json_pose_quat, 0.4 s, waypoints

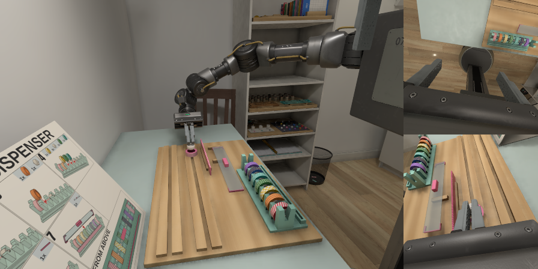R 616 -314 74, -6 82 -58, 100 7 0, 6. L 365 175 391, 0 0 -100, 0 -100 0, 110. Camera 607 422 389, -4 -93 -37, -100 6 -4
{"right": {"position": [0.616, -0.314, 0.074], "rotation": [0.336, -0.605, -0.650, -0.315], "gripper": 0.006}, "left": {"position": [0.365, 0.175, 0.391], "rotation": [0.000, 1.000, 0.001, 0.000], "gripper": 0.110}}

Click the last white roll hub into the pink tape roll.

{"right": {"position": [0.616, -0.313, 0.054], "rotation": [0.336, -0.605, -0.649, -0.316], "gripper": 0.000}, "left": {"position": [0.365, 0.174, 0.391]}}
